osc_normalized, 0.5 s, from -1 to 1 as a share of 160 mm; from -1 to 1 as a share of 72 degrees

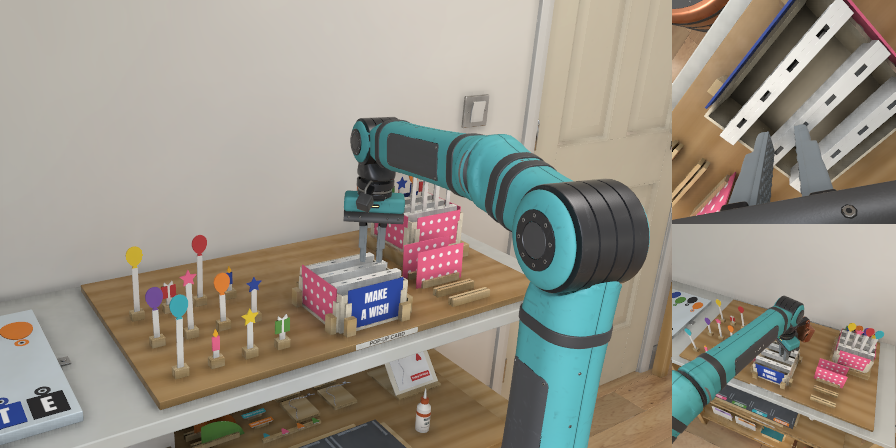R 496 -304 126, 0 1 -100, 85 52 0, 20. Base. Camera -136 785 654, 51 -78 -35, -83 -56 4

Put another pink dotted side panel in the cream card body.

[-0.190, -0.596, -0.006, 0.002, -0.002, -0.438, 0.57, 0.000, 0.000, 0.000]
